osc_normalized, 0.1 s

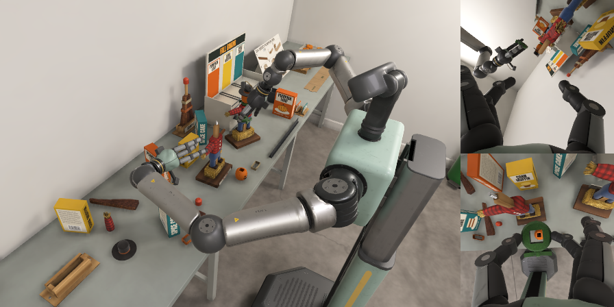R 558 -196 325, 40 11 -91, -3 -99 -13, 47, tips 0 -35 145, 23 78 145, 0 30 146, -23 83 143. L 648 128 327, -3 -99 -10, 85 3 -52, 74, tips 0 47 145, 23 -103 129, 0 -45 146, -23 -102 129. Base. Camera 76 906 1095, 34 -70 -63, -87 -48 6

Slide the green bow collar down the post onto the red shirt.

[0.077, 0.100, 0.031, -0.059, -0.014, 0.027, 0.49, 0.000, 0.000, 0.000, 0.000, 0.000, 0.000, 0.000, 0.000, 0.000, 0.000, 0.000, 0.000, 0.001, 0.005, -0.001, 0.000, 0.000, 0.000, -0.18, 0.000, 0.000, 0.000, 0.000, 0.000, 0.000, 0.000, 0.000, 0.000, 0.000, 0.000, 0.000, 0.000, 0.000, 0.000]
